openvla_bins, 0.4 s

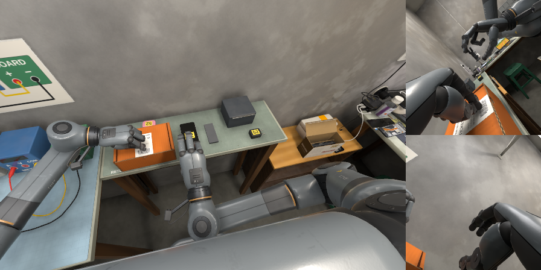R -52 36 533, -17 -49 85, -6 -86 -51, 50, tips 17 13 124, 27 80 125, 6 80 125, -13 40 66. L -215 42 616, 49 35 80, -85 39 34, 0, tips 13 -49 121, 24 -49 124, 6 -44 69, -13 -41 62. Base. Head -12 55. Camera 620, 0 -57 -82

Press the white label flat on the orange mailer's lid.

128 128 128 128 128 128 133 128 128 128 128 128 128 128 128 128 128 128 128 120 120 107 128 128 128 0 126 141 129 129 114 131 128 128 131 128 128 130 128 128 128 128 128
